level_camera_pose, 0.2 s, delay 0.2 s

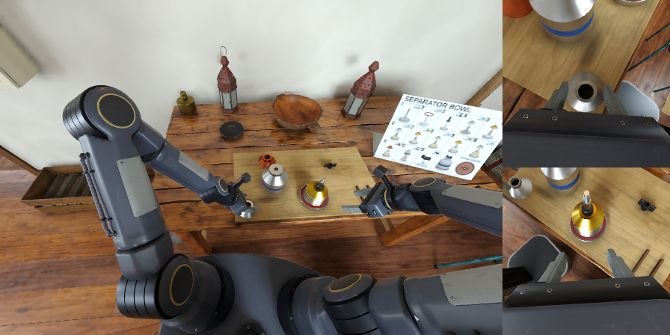R 343 592 295, -36 86 37, 72 0 70, 72. L -15 692 337, 44 86 23, 47 0 -88, 61. Base. Camera 754, 0 81 59, 100 0 0
R586648324464586537572500570072 L496673334544586523547500412061 B500500500

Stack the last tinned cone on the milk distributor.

L497676334544586524547500412061
